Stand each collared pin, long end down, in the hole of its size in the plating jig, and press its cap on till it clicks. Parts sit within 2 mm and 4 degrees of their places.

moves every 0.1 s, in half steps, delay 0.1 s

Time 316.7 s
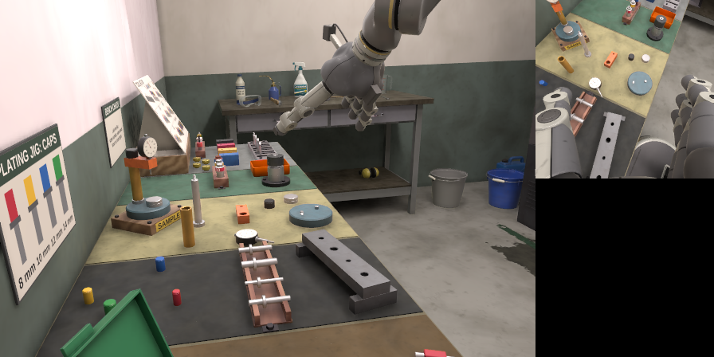C518 R525536453466570563586495551152t500408676i530590678m500590678r470590678e622422408

hold
R500496500
R500484500e500484500
R500470500e497468500
R500458500e500458500
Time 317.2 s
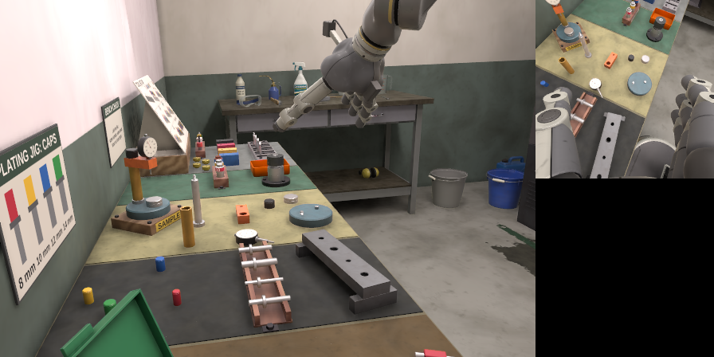C518 R525534453466570563586495551152t500408676i530590678m500590678r470590678e623420408

R500450500e507458499
R500450500e507460499
R500458500e503460500
R500462500e499460501
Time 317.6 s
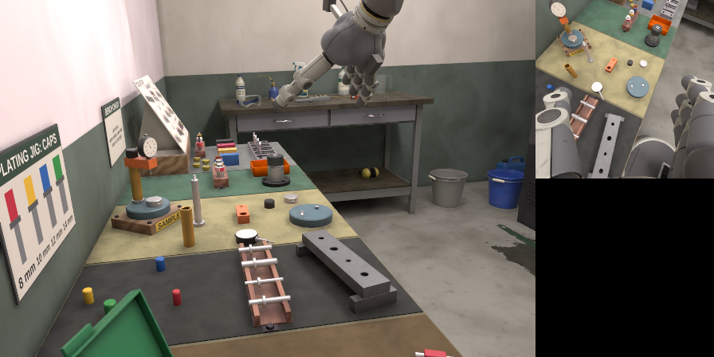C518 R525523453466570563586495552152t500408676i530590678m500590678r470590678e624411408

R500462500e499460501
R501460501e500460500
R501462501e500460500
R500462500e500460500
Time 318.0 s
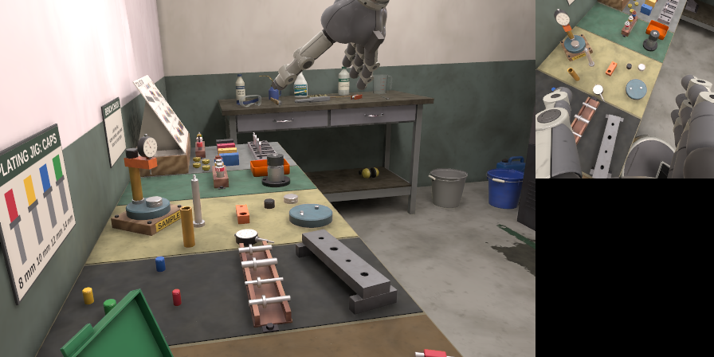C518 R525514453466570563586495551152t500408676i530590678m500590678r470590678e624402408

R500464500e497462500
R500472500e490462501
R500488500e490478501
hold
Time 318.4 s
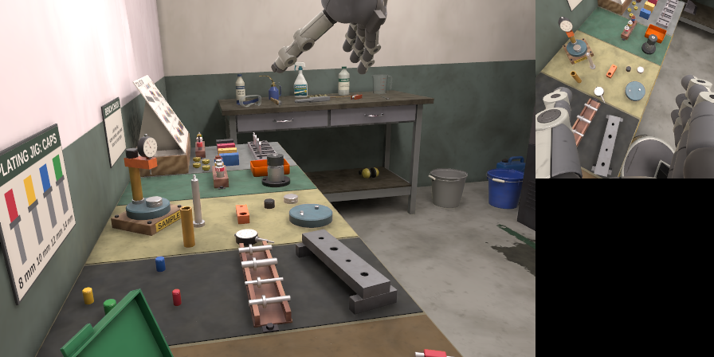C518 R525507453466570563586495551152t500408676i530590678m500590678r470590678e623393408

hold
hold
hold
hold
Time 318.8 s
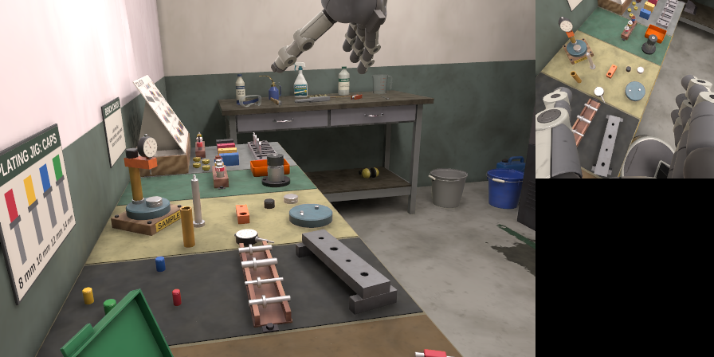C518 R525507453466570563586495551152t500408676i530590678m500590678r470590678e622393408

Ri500504498r500504498
Ri500515493r500515493
Ri500524487r500524487
Ri500528483r500528483
Ri500522484r500522484
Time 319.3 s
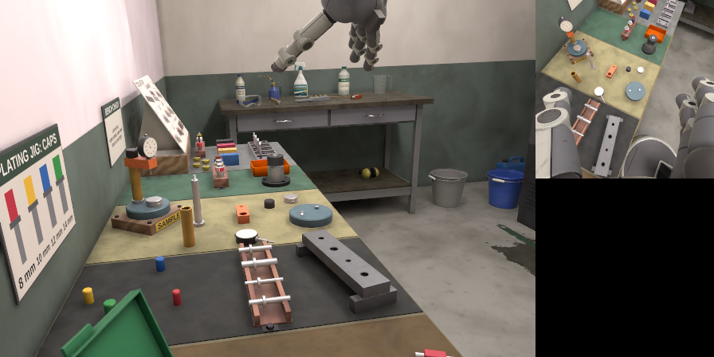C518 R525507453466570563586495551152t500408676i530607670m500590678r470607670e622393408

hold
hold
Ri500505496r500505496
Rt500503500i500504496m500498500r500504496
R499506496497494497500t500511500m500489500
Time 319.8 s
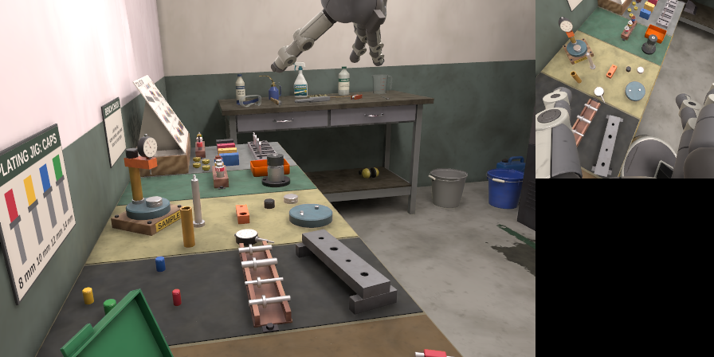C518 R525507453466570563586495551152t500407676i530623659m500590678r470623659e622393408

R493516490492486494500t500512500m500488500
R489528483488480490500t500511499m500489499
R487538477485474487500t500509499m500490499
R481550468485472487500t500507500m500489500
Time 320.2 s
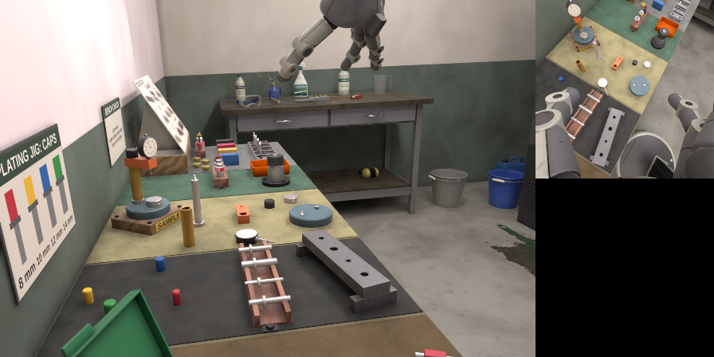C518 R524512450463576554579494562133t500420676i530625657m500577678r470625657e622393408

R479558462485472487500t500506500m500488500
R473566457485472484500t500506500m500488500
R470572454488472484500t500507500m500488500
R471576451488474484500t500508500m500488500
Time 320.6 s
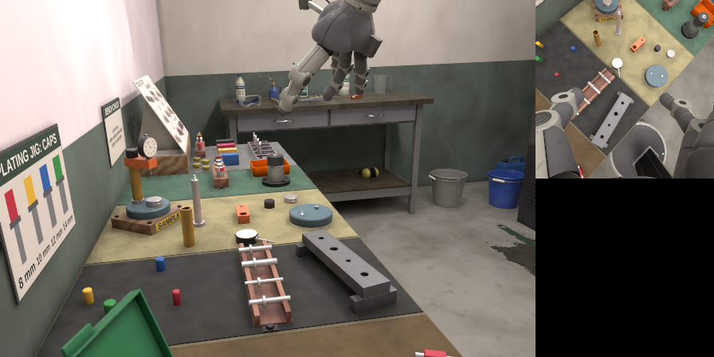C518 R519524442463584539565493576114t500427676i530625657m500564678r470625657e614395410

R471578448488474484500t500508499m500488500
R471578448491476484500t500509500m500488500
R469578449492476486500t500509500m500488500
R469578449493476484500t500509500m500488500
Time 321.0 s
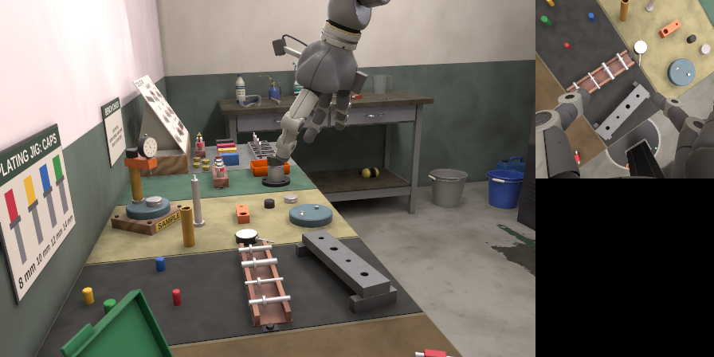C518 R512544429469592524545492589089t500436676i530625657m500548678r470625657e597402414

R471580448492476483500t500510500m500488500
R469580449493476484500t500510500m500488500
R469578449495476483500t500510500m500488500
R468578448496476481500t500511500m500495500
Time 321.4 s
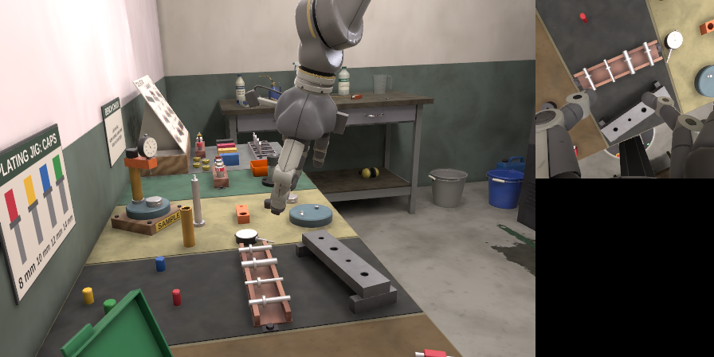C518 R505562417478596515527491596065t500447676i530625657m500535678r470625657e580414420

R469578449496474481500t500512500m500495500
R471574451496472481500t500512500
R472568455499472482500t500512500
R476560460501474480500t500512500e451580497
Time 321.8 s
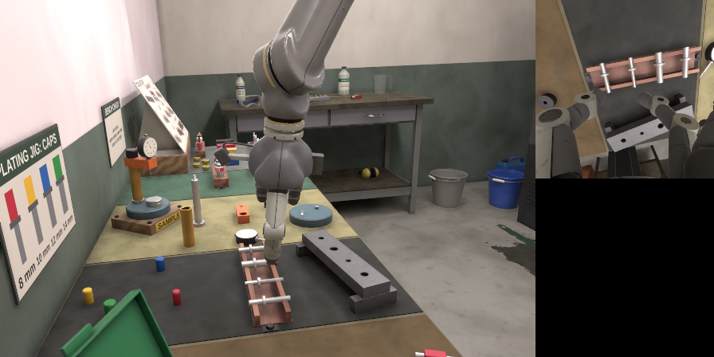C518 R499577407489599510508491599048t500458676i530625657m500529678r470625657e564433426

R480550464501474480500t500505499i500498502m500491498r500498502
R484538474502476484500t500502500i500500501m500499500r500500501
R491528484502482487500t500504499m500496499
R496514493502490493500t500503500m500504501e487532504
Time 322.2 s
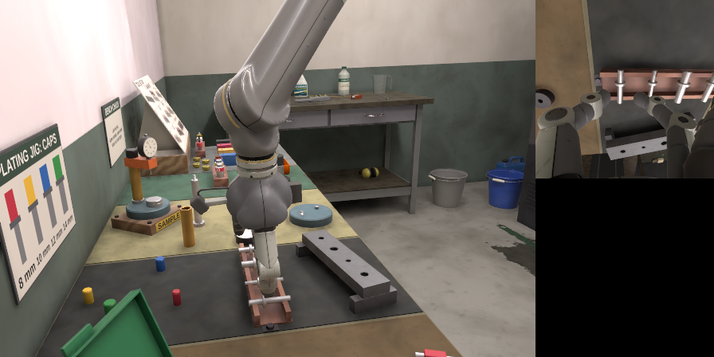C518 R495590399503599511484490598035t500466676i530625657m500524677r470625657e555450425

R497504497t500503500
Ri500502498r500502498
hold
R500500500t500502500i500502498m500498500r500502498
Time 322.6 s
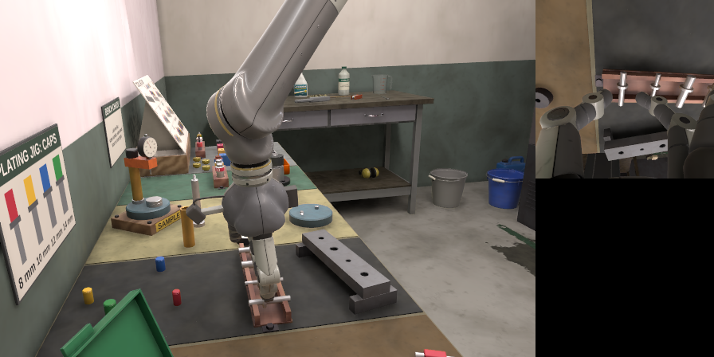C518 R494591398505599511481490598035t500469676i530623659m500527678r470623659e553454425

R500510500t500503499m500495499
R499522499t500501500m500498500
R497530500t500504499i500502498m500494498r500502498
R497532500t500501500m500501500
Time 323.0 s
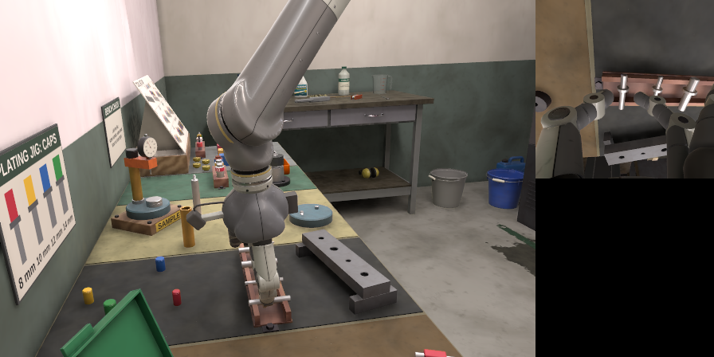C518 R494594398505599511482490598030t500471675i530622659m500524678r470622659e552456425

R500526500t500502500m500496499
R501520499i500504496m500503501r500504496
R501512499t500500501
hold
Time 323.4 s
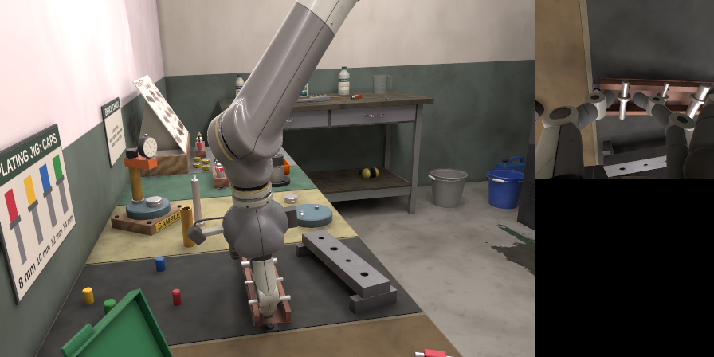C518 R494600398505599511482490598027t500473675i530622660m500523677r470622660e551460424

hold
Ri500503497
Rt500503500m500498500r500503497
Rt500506500m500496501
Rm500496500
Rt500506500m500495500
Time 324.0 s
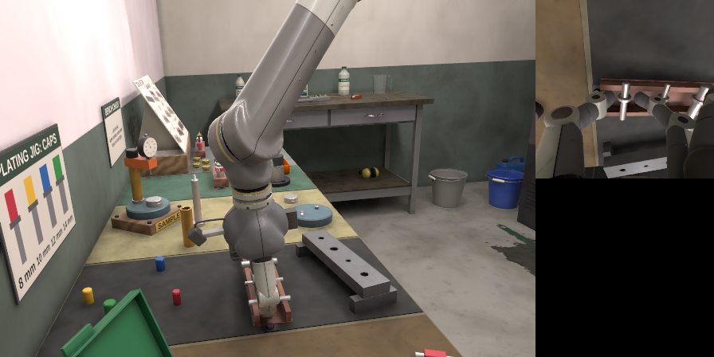C518 R494600398505599511482490598026t500474676i530621660m500524678r470621660e551460424

Rt500506500m500494500
Rt500506500
Rt500504498m500495498
Rt500513494i500501499m500480491r500501499
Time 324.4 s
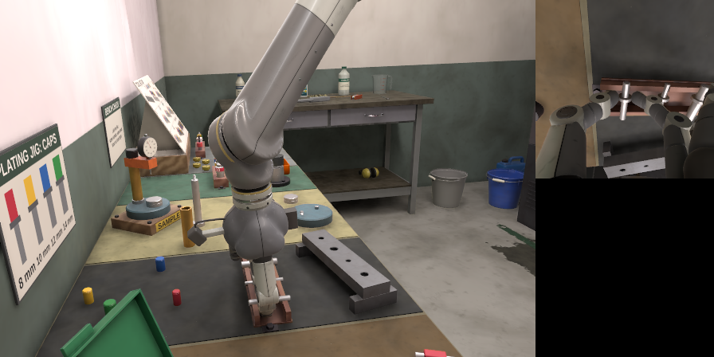C518 R494600398505599511482490598018t500479677i530621661m500520679r470621660e551460424

Rt500521489i500497502m500466482r500497502
Rt500525488i500494505m500462479r500494505
R500498500t500525488i500493505m500461479r500493505
R501486501i500495504r500495504
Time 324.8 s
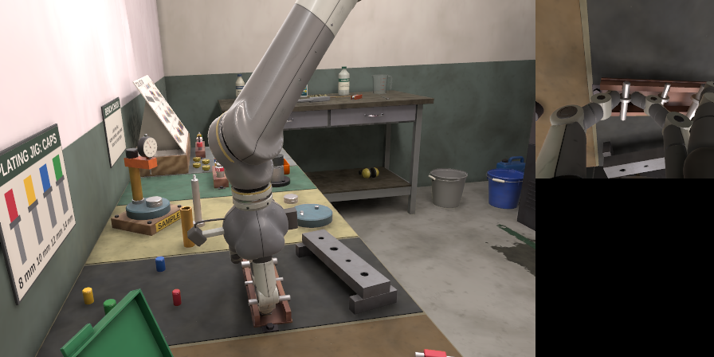C518 R494600398505599511482490598014t500481675i530615665m500519678r470615665e551460424

R503470503500496503500i500496503r500496503
R505468506497488511500i500494504r500494504
R511476512494478520500i500497502r500497502
R514484517492474524500
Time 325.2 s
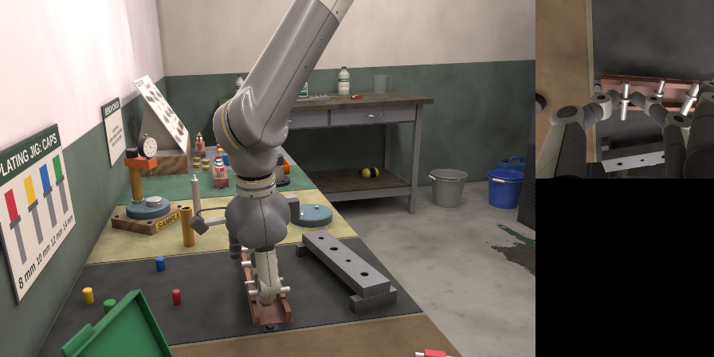C518 R494595398500599511478490597014t500482675i530610669m500518678r470610669e553455426

R515486519492474524500i500499501r500499501
R518488522489476524500
R519488526488476522500
R518490522489482518500i500501500r500501500
